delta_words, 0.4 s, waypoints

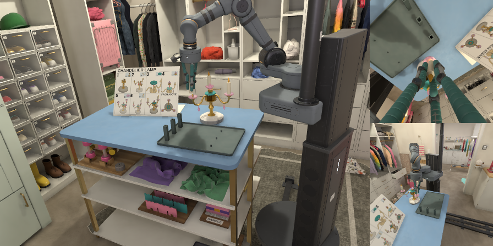R -4 387 1274, -6 99 9, -94 -9 33, 18. Base. Camera 599, -4 41 91, 100 9 0

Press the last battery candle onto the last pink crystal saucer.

R right 1 up 29 close 18 B500500500
